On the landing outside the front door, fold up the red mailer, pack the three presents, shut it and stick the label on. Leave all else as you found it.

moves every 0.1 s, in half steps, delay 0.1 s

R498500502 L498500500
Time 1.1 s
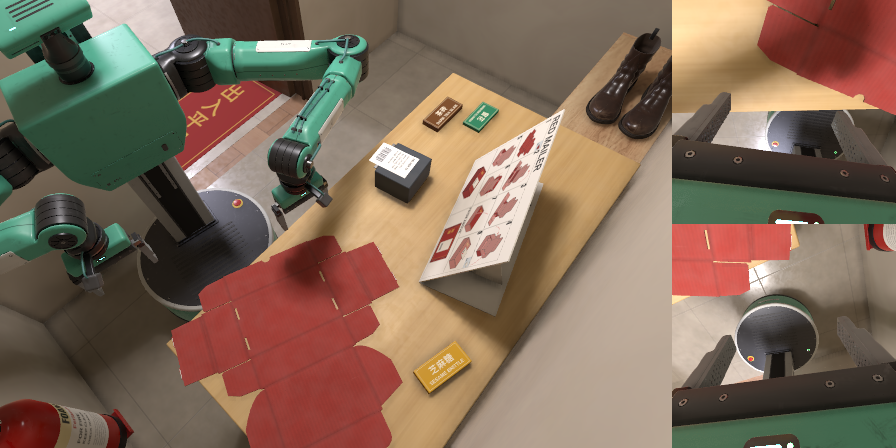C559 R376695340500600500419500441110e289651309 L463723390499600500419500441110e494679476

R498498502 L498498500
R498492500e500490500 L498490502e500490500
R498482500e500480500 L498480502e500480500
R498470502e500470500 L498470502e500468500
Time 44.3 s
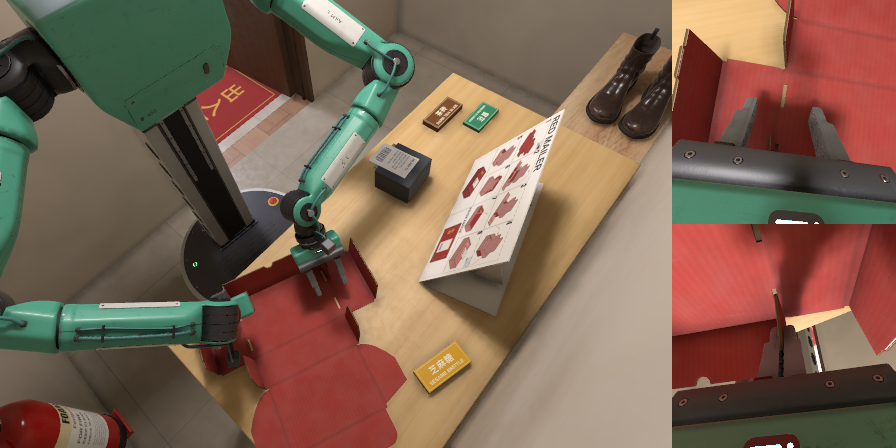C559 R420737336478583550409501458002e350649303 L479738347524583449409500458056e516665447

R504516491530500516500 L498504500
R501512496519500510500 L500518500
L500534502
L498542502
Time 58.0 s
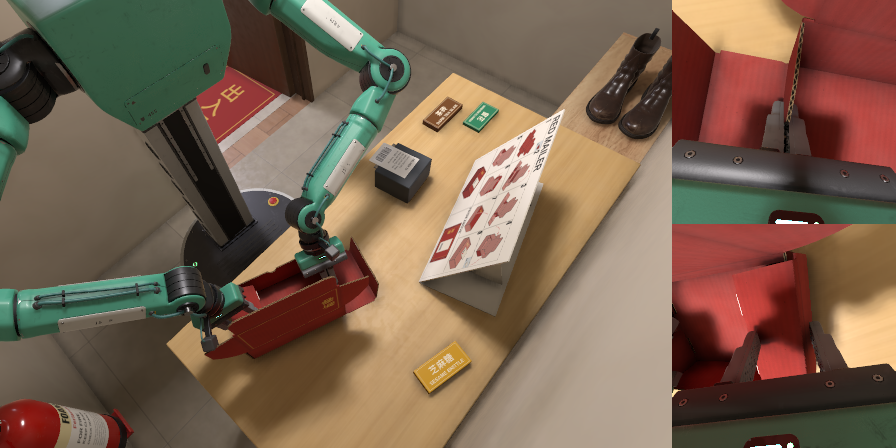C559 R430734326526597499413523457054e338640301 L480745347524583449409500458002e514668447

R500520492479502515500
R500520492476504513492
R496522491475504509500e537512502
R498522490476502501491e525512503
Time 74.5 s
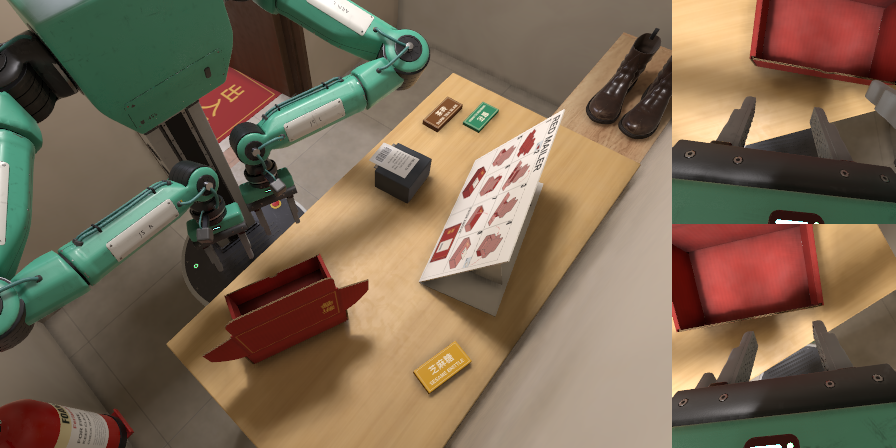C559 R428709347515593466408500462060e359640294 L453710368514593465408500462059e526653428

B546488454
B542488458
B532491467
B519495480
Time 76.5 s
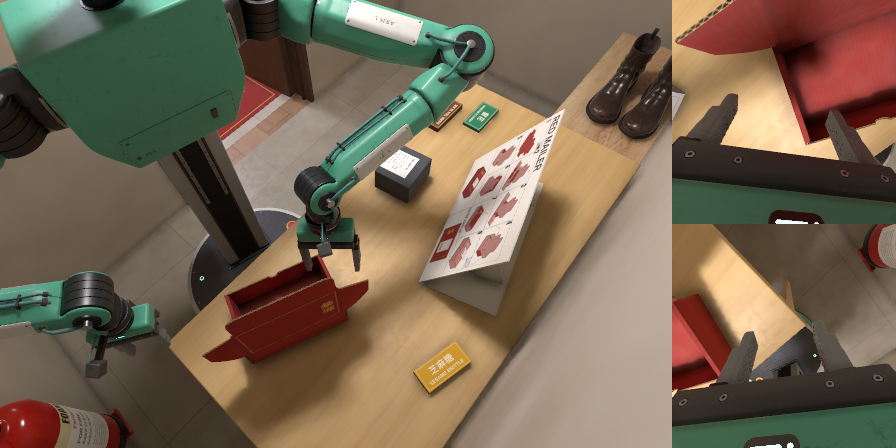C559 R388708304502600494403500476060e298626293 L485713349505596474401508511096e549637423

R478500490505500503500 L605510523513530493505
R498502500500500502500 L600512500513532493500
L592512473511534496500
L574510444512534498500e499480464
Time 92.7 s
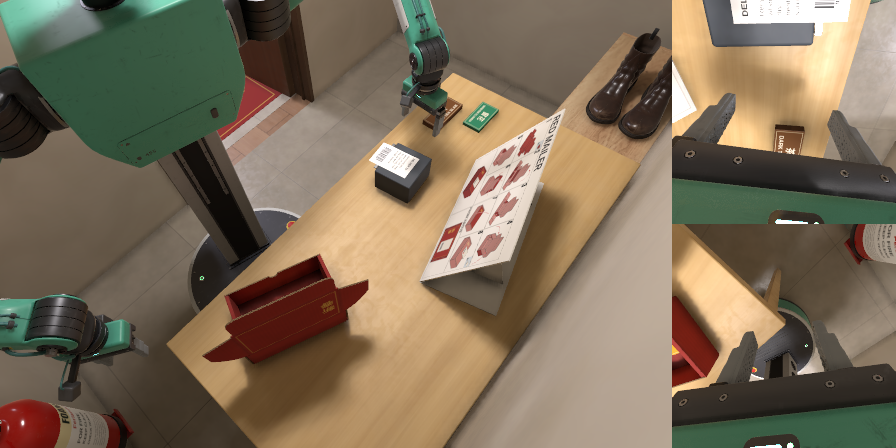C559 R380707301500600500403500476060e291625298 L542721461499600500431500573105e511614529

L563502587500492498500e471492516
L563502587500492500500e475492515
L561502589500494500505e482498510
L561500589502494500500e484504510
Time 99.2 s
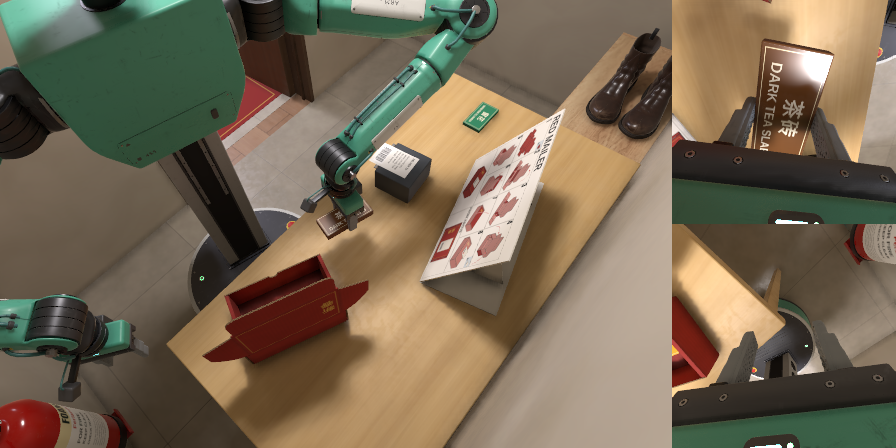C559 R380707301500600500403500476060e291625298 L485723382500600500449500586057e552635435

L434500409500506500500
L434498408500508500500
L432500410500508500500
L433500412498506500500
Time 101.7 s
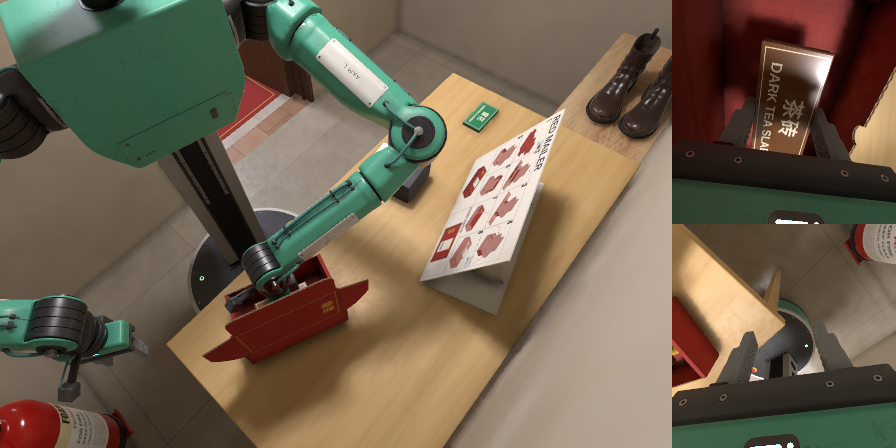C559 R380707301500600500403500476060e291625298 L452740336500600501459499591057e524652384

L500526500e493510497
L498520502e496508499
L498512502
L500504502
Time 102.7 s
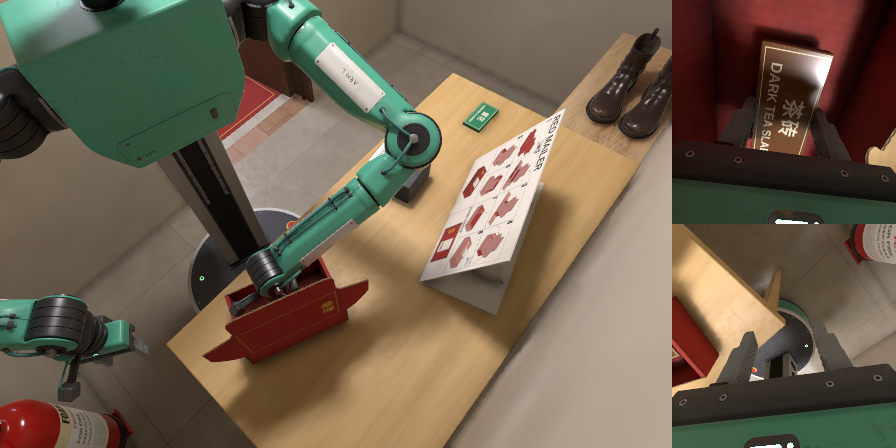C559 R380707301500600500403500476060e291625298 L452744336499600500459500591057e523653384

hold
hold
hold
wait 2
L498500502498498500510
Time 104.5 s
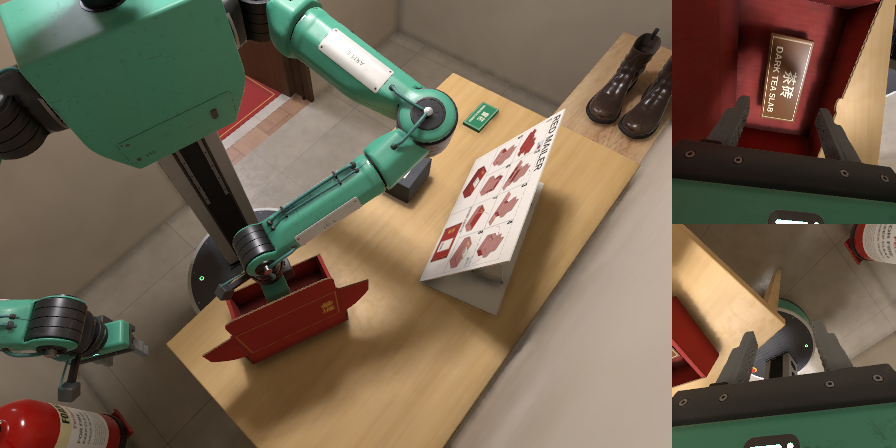C559 R380707301500600500403500476060e291625298 L452721336500600500458500591071e528641383

L561502567500496498504
L577502584500494500500
L577502584500494500500
L574502583500494500500e555482599
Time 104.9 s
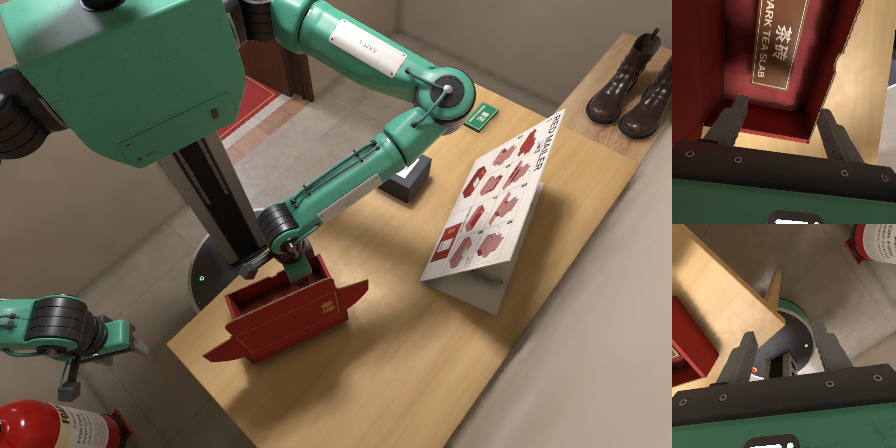C559 R380707301500600500403500476060e291625298 L464721349500600499455500589075e537640395

L574502583500494500505e550478604
L574502583502494500500e545478607
L576502582502494500500e538480613
L576502582500494500500e529480619
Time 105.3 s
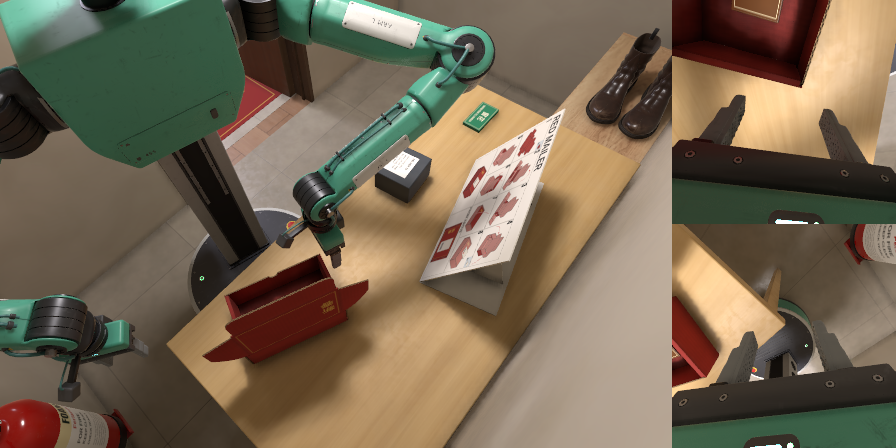C559 R380707301500600500403500476060e291625298 L482721368500600500451500587080e550635423

L574500583500494500504e524476626
L574502583500494498500e516474625
L574502583500494498500
L574502583502494500500
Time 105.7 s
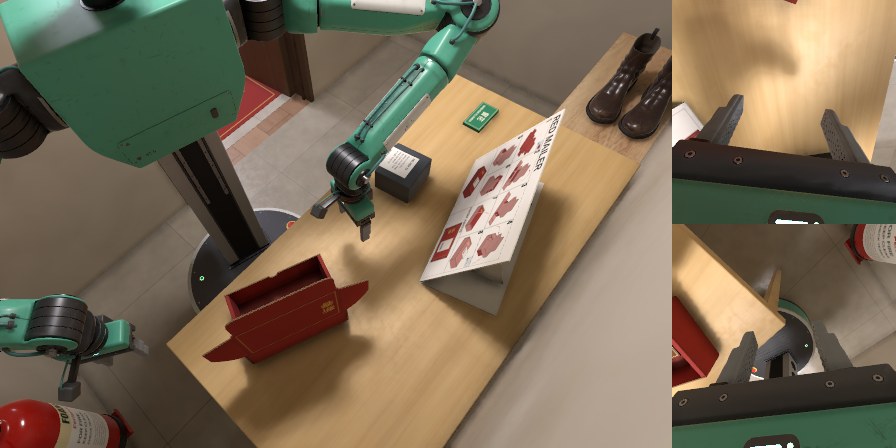C559 R380707301500600500403500476060e291625298 L498721385500600499447501585084e553630449

L574502583502494500504
L574502583502494500500
L574502583500494500500
L574500583500494500500
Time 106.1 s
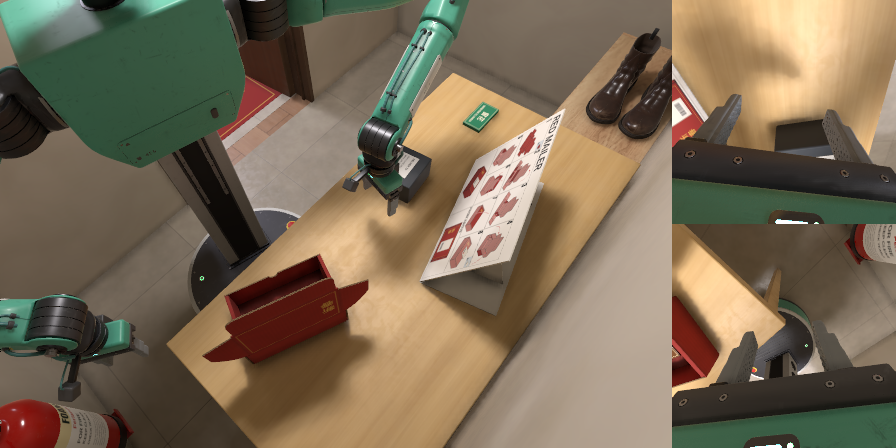C559 R380707301500600500403500476060e291625298 L511721399500600500444500583088e551626470

L574500583500494498504
L574502581500494498500
L574502583502492500500
L574502583
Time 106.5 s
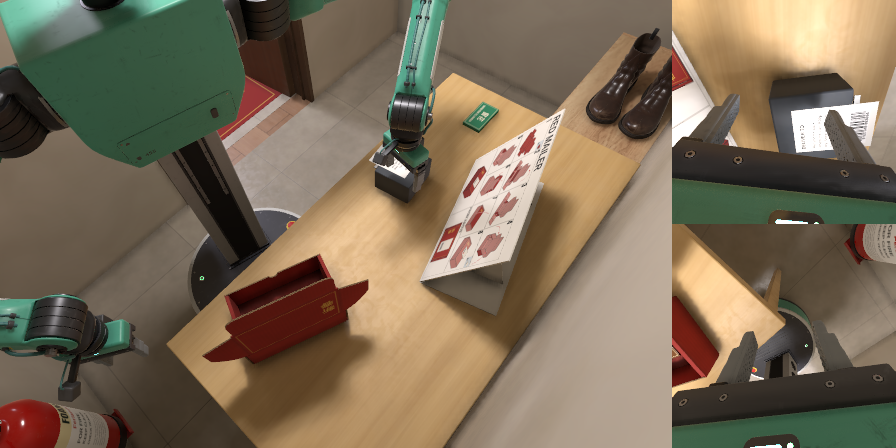C559 R380707301500600500403500476060e291625298 L529721418500600500440500580092e540621499

L574500583500494500505e446486575
L574500581500494500500e449490568
L574500581500492500500e453492559
L574502581e457494550
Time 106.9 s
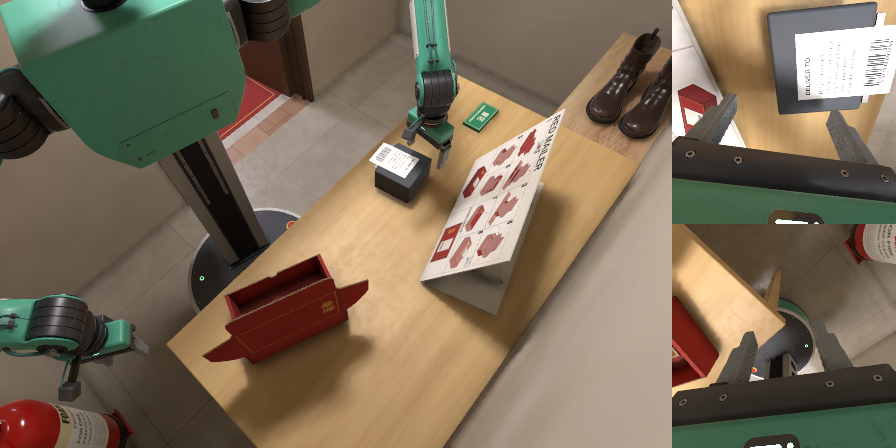C559 R380707301500600500403500476060e291625298 L543721433500600500437500578097e531619510

L572502583500494498504e460496543
L572502583500494498500
L574500581500494500500
L574502581500494500500
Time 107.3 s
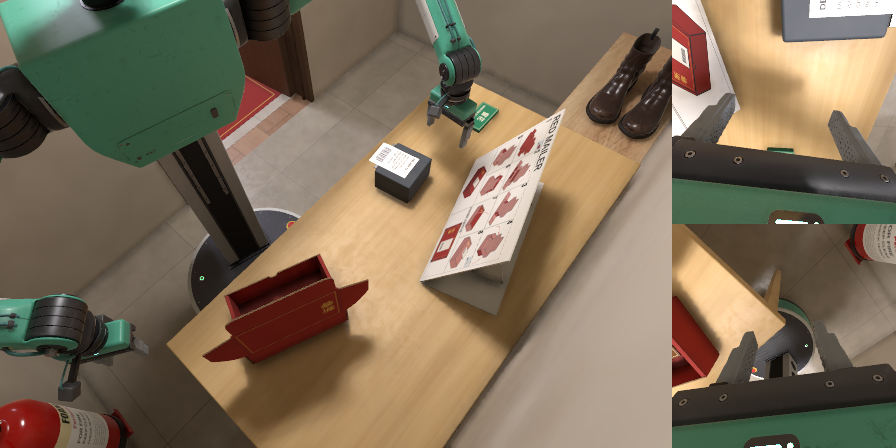C559 R380707301500600500403500476060e291625298 L559721450500600499434501575101e523618519

L574500581500492500504e483500516
L574500583e484502513
L574500581502494498500e495506505
L572502581502494500500e498506502
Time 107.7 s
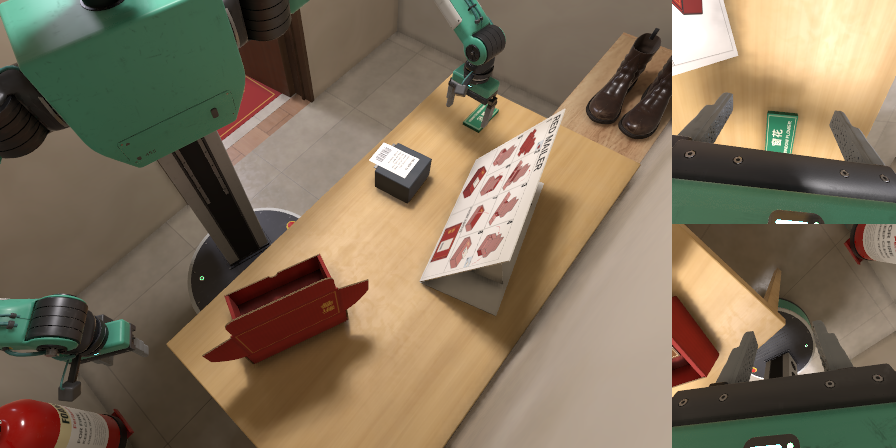C559 R380707301500600500403500476060e291625298 L576721469500600499430500572105e519617523

L574502581500494500505
L574502581500494500500
L569500576500494498500
L543500548
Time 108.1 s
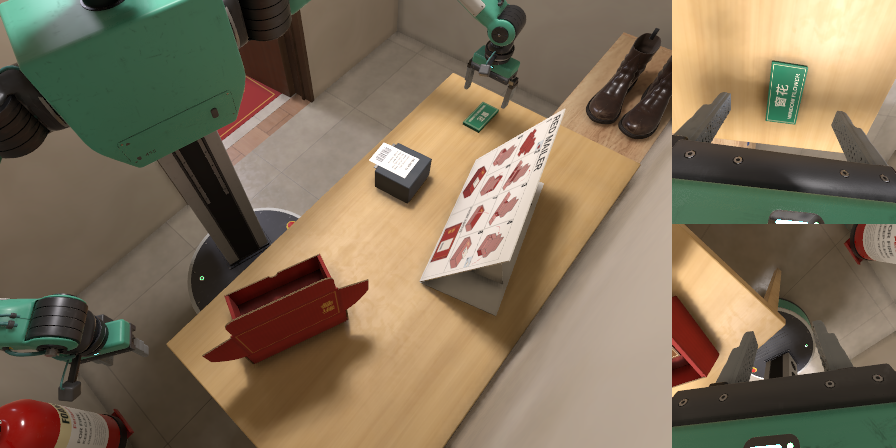C559 R380707301500600500403500476060e291625298 L590721483499600499427500569110e520618522

hold
hold
L498500500
L498506500502498500487
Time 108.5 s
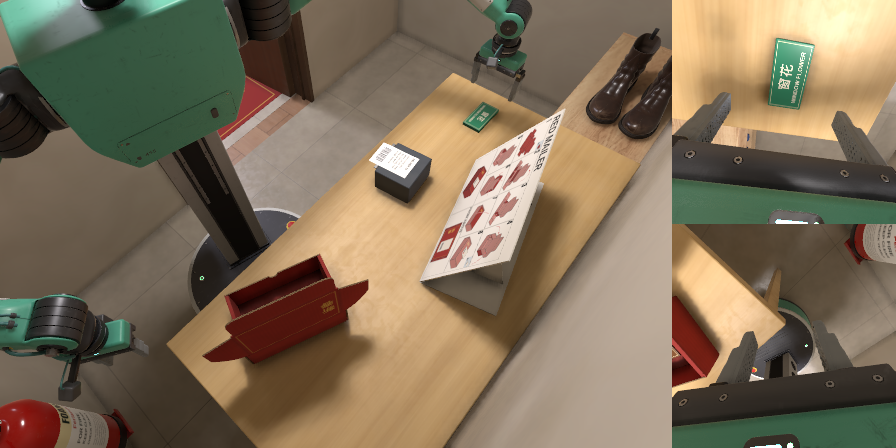C559 R380707301500600500403500476060e291625298 L594721487500600499427501568110e522618521

L496536503
Re500498500 L492570502500500500482e524512479
L490586502e534512466
L492584502498500500497e542502457
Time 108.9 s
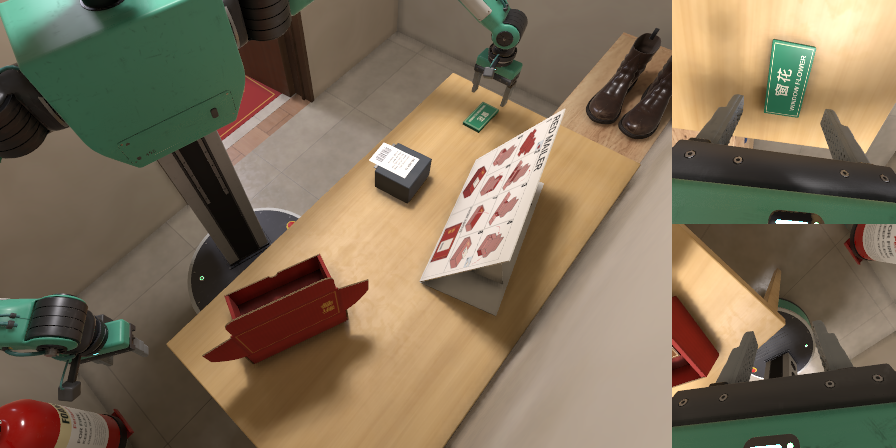C559 R380707301500600500403500476060e291625298 L593730488500600500426500568084e524619518

L493572504e543498452
L494556501e540500457
L496546501e533502461
L498542500e529506461
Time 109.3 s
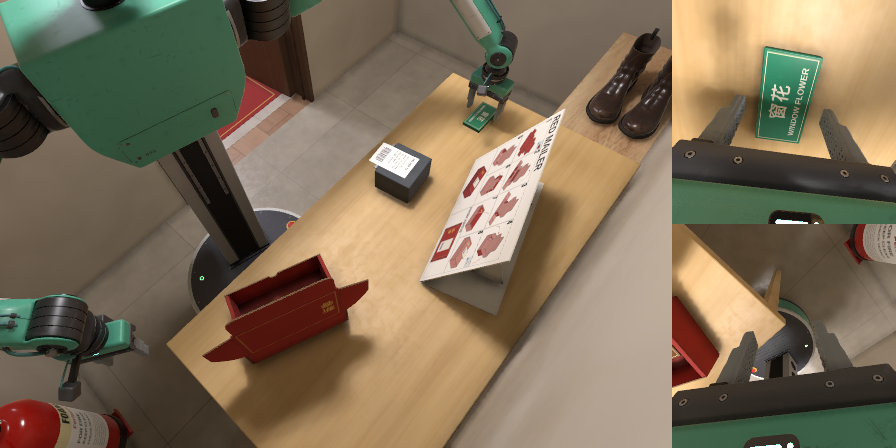C559 R380707301500600500403500476060e291625298 L592744488500600499426500568081e533620509

L500526500
L498510500500498500497
hold
L496502503500500498486
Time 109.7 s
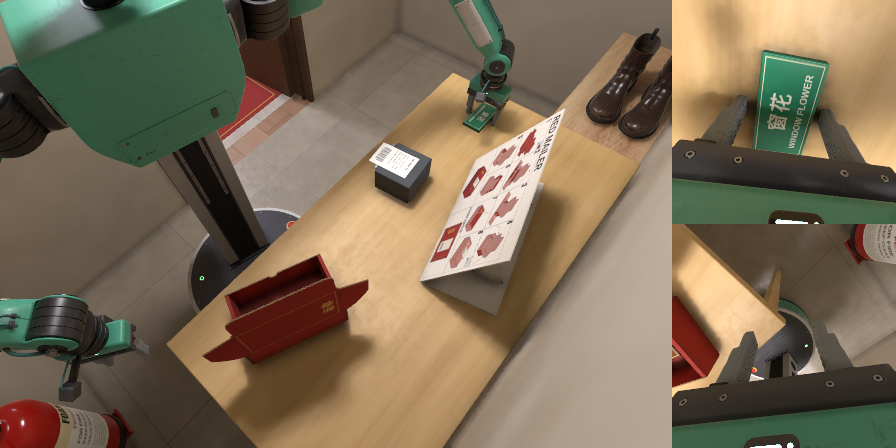C559 R380707301500600500403500476060e291625298 L592748488500600500426500567078e537621503

L498502500
L500502498500500500485
hold
L500502500
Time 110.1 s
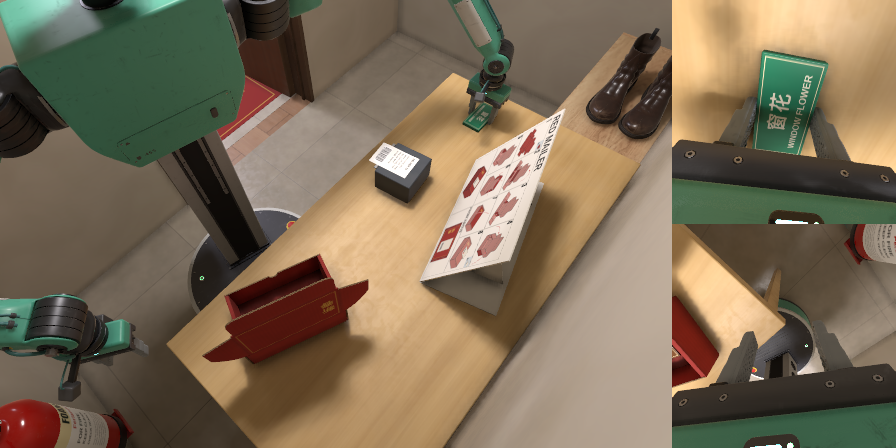C559 R380707301500600500403500476060e291625298 L592748488500600500426500567056e536621504

hold
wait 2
L498456500500502500500
Re500502500 L496410499e453466561
L489386494500502500500
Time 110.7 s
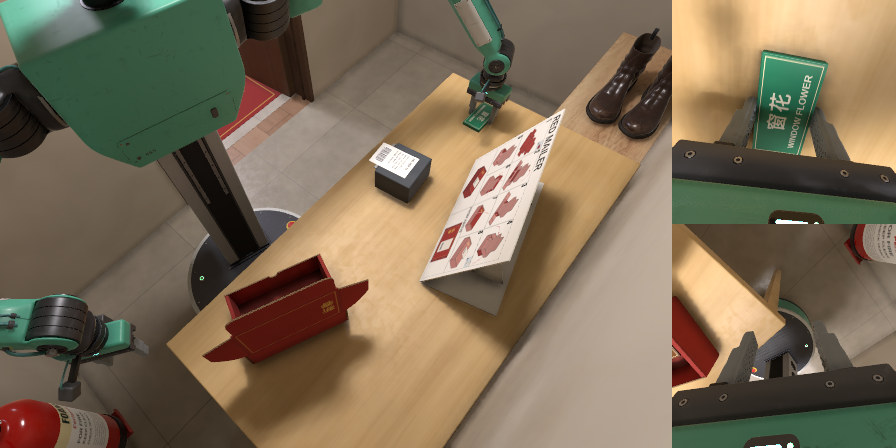C559 R381707301500600500403500476060e291625298 L592742488500600500426500568056e532618510

L476396481500504500500
L456426454500504500500
L437458431500506500500
L424484418500506500500
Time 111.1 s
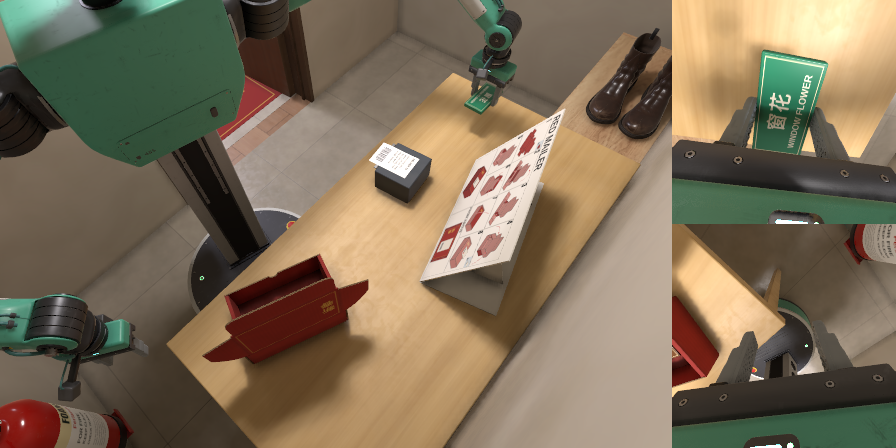C559 R380707301500600500403500476060e291625298 L587725483500600500428500569056e524612518

L421496416500506500500
L421500416500506502500
L421500416498506502500e509504492
L419500417498506500500e509510492
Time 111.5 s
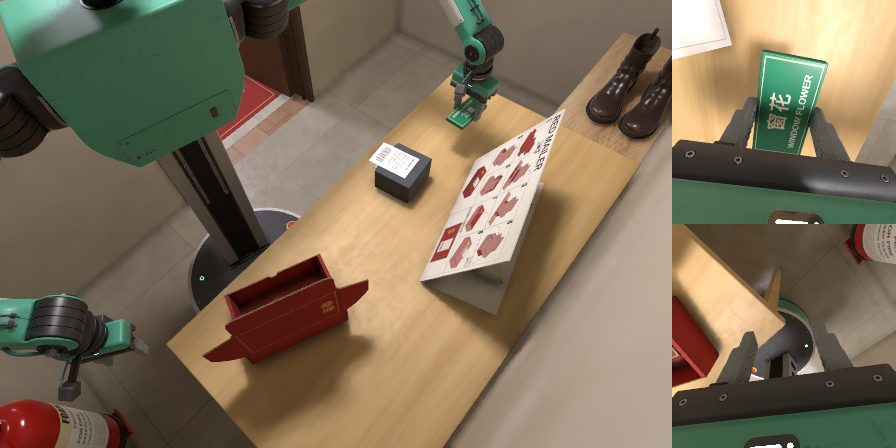C559 R380707301500600500403500476060e291625298 L570723464500600500431500573056e523610518

L421500416500506500500e516510487
L421502416500508500500e524514477
L423502416e529516472
L421502416500506500500e533520464
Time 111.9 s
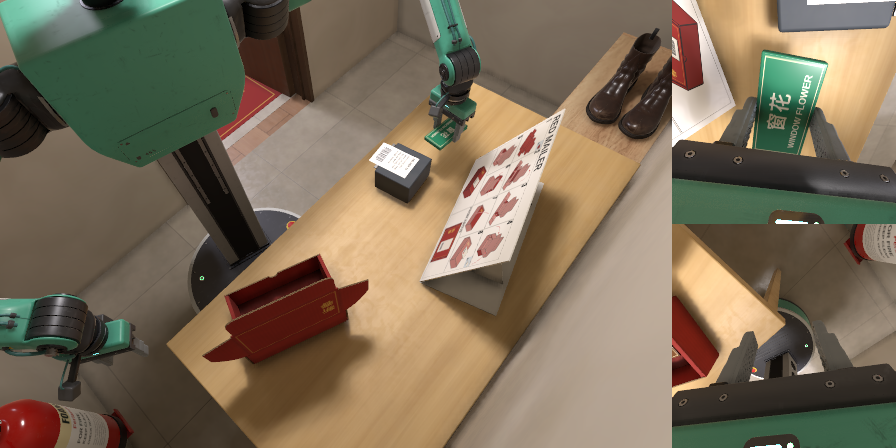C559 R380707301500600500403500476060e291625298 L553723446500600500435500576056e528613514

L421500416500506500500e537522462
L422500418500508500500
L422500418498506500500
L421502416498506500500
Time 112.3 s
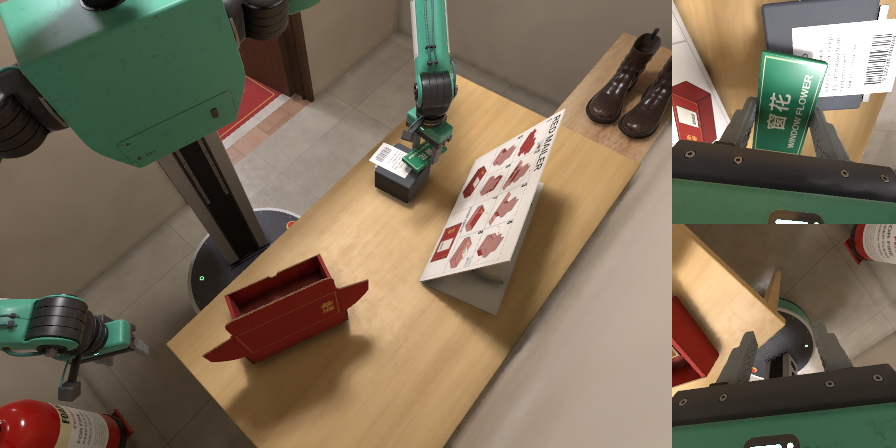C559 R380707301500600500403500476060e291625298 L537723428501600500438500579056e536618504

L421502416500506500500
L421500416500506500500
L421500416498506502500
L421500416498506502500e540540398
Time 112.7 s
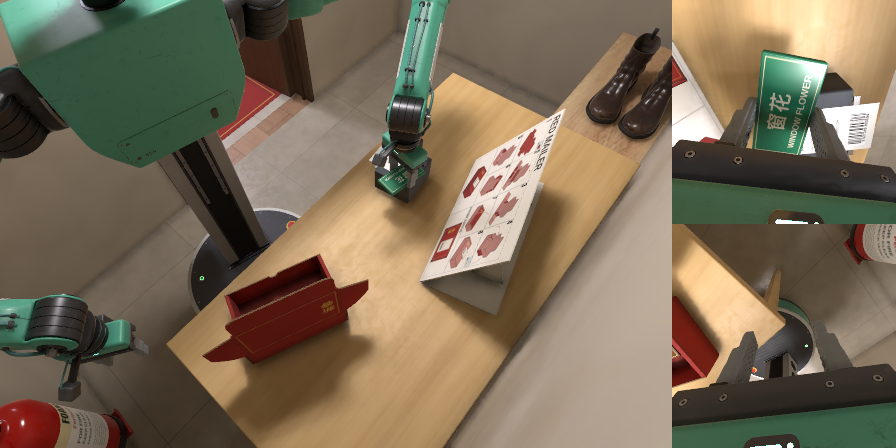C559 R380707301500600500403500476060e291625298 L521723411500600500441500581056e545627487

L421500416500506500500
L423500416500508498500
L422502418500508500500
L422500418498506500500
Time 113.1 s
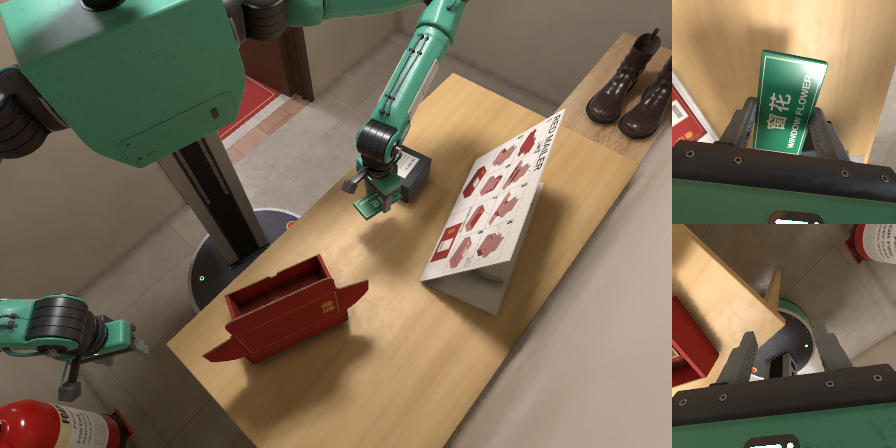C559 R380707301500600500403500476060e291625298 L505723393500600500446500584056e551636463

L420500419498506500500e504536372
L421500416500506500500
L421500416500506500500
L421500416500506502500
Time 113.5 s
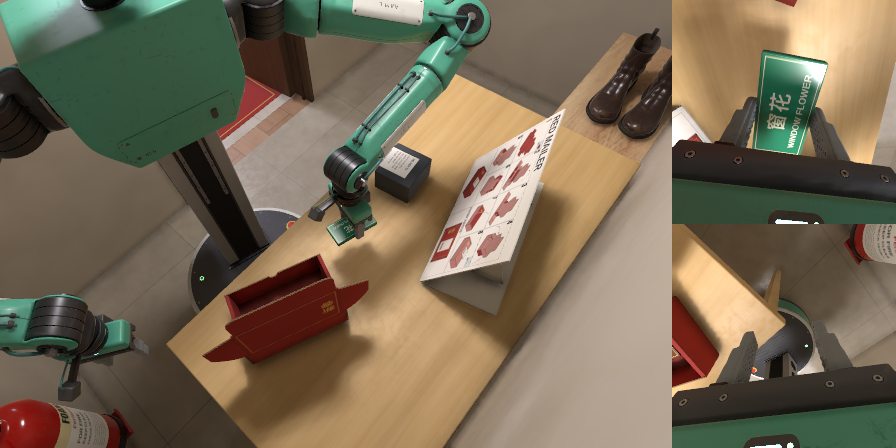C559 R380707301500600500403500476060e291625298 L491723378500600500449500586056e551642442

L422500418498506500500
L422500418498506500500
L422500418498506500500
L422500418500506500500e448516388
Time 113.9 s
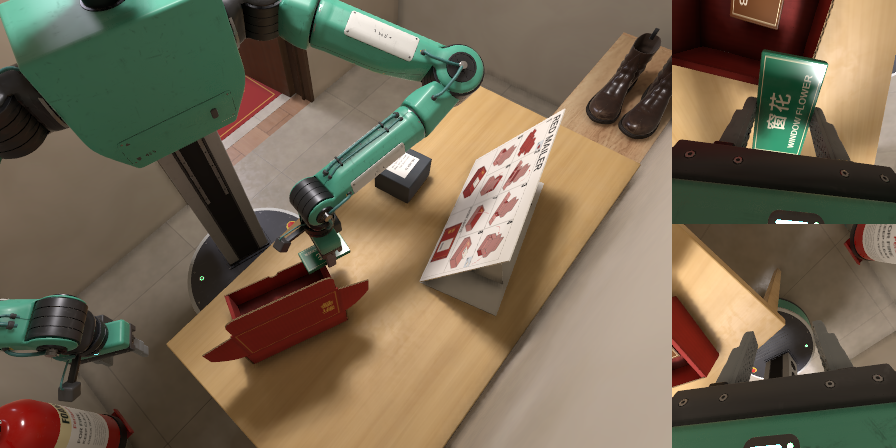C559 R380707301500600500403500476060e291625298 L474723360500600500453500588056e545649417

L422500418500506500500e443512391
L421500416498506500500e438512400
L427500423498506500500
L453500452
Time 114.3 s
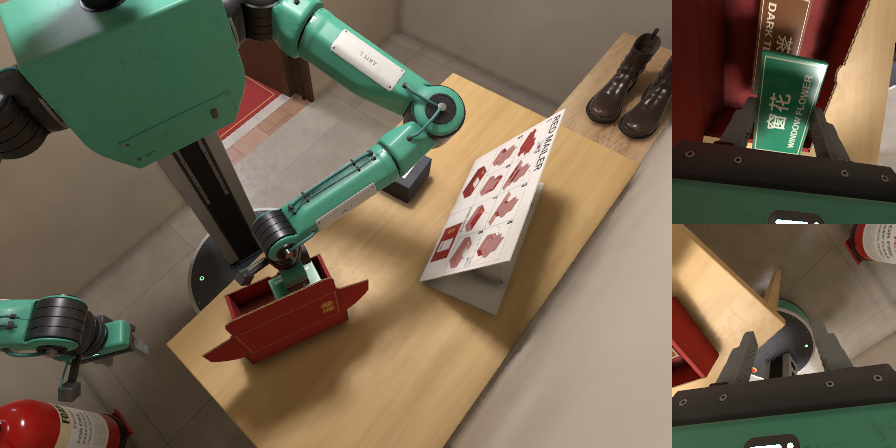C559 R380707301500600500403500476060e291625298 L458723343500600500457500590056e533652395

hold
hold
L503500504
hold
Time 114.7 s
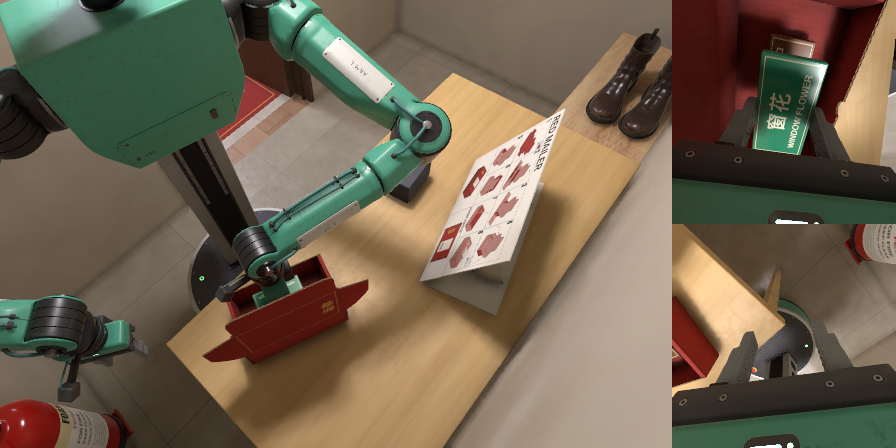C559 R380707301500600500403500476060e291625298 L452723336500600499458501591056e527653388

hold
hold
L500500502
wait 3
L500538500
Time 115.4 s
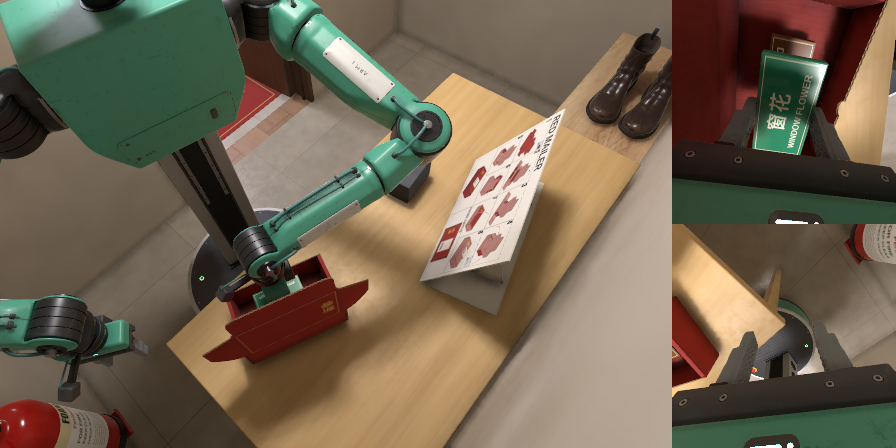C559 R380707301500600500403500476060e291625298 L452723336500600499458501591056e527653388

L500572498
L500578500
L500560500
L500542502
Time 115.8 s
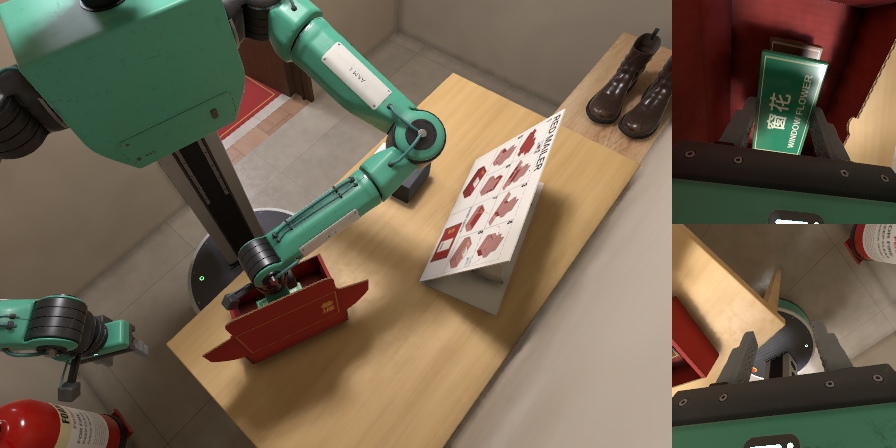C559 R380707301500600500403500476060e291625298 L452735336500600500458500591056e524660389

L501528504
L500514502500500500500
hold
hold
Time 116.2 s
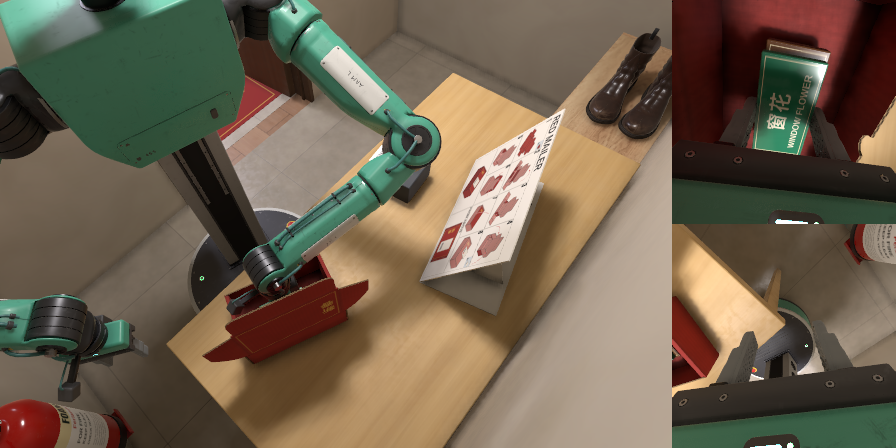C559 R380707301500600500403500476060e291625298 L452740336500600500458500591056e524662390

L500502502500500500510
L500500502500500500514
hold
L500492502
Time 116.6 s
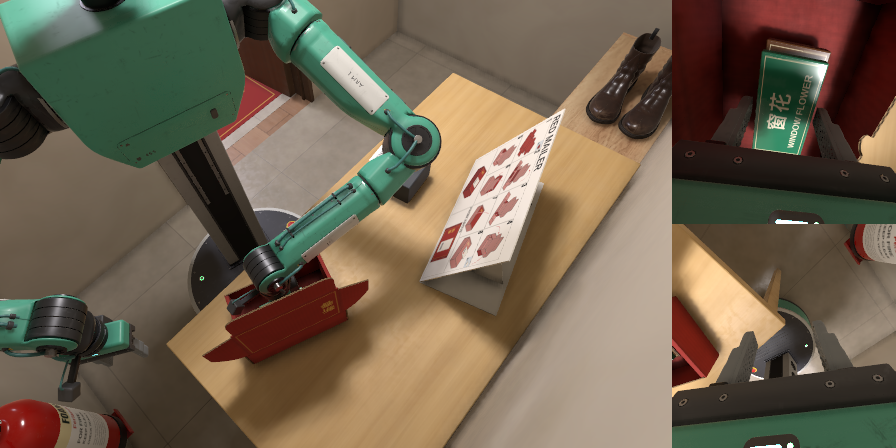C559 R380707301500600500403500476060e291625298 L452740336500600500458500591070e524662390

L500464502
L500432502e514462491
L500414502e516452489
L499418504
